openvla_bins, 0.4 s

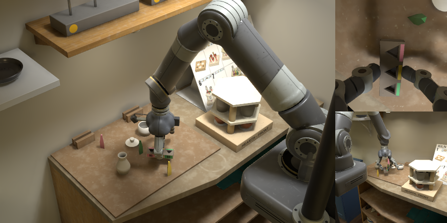R -26 138 1635, -1 80 60, 11 -60 79, 29, tips 0 -28 176, 30 112 168, 0 25 178, -30 110 169. Base. Camera 1163, 1 -80 -60

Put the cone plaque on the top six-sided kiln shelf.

129 127 127 128 128 128 24 128 128 128 128 121 131 128 128 128 128 123 130 128 128 128
